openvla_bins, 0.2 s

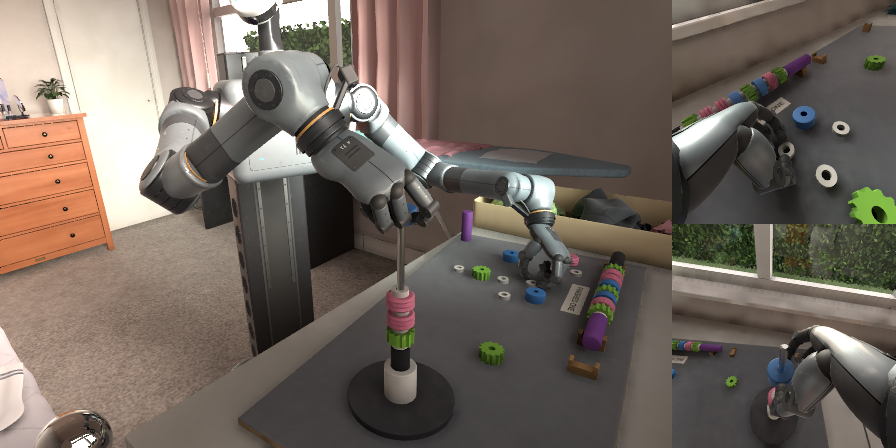R 81 -4 554, 36 69 63, 60 34 -72, 19, tips 17 21 108, 26 70 109, 6 45 64, -14 43 56. L 437 134 957, -35 92 19, -51 -35 78, 9, tips 17 -28 107, 25 -62 108, 6 -44 74, -13 -40 66. Base. Camera 489, -5 -94 -34

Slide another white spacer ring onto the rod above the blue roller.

129 157 139 128 128 128 11 128 128 128 128 128 128 128 128 128 128 128 128 128 127 127 128 127 128 0 127 127 128 127 129 128 128 128 127 128 128 128 128 128 128
